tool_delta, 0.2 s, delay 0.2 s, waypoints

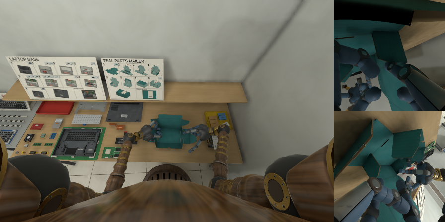R 179 1010 356, -81 59 9, -59 -81 1, 0, tips 0 32 127, 139 0 161, -1 37 191, -30 0 190. L -70 1035 410, 72 52 46, -68 37 64, 14, tips 0 -1 178, 34 0 132, 0 -34 132, -34 0 132. Base. Head 0 60. Camera 1109, 0 87 50, 100 0 0

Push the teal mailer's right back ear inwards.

R500494546493499497500t500502495i501500499m500495499r494500501 L506504505501500499518t500519508i500500500m500500500r500500500 B500500500 E499500
